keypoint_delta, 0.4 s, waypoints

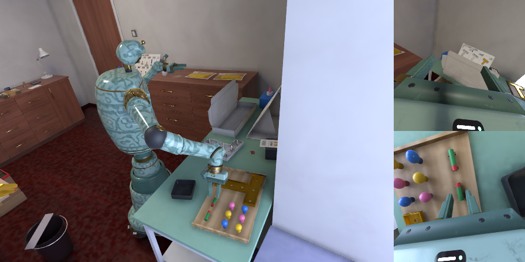R -24 826 771, -14 94 -31, -91 0 41, 30. L -169 485 1781, 99 7 -15, -14 -7 -99, 110. Base. Camera 882, -7 52 85, 99 13 0

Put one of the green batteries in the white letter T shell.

R495527491502500500502500500 L500500500 B500500500
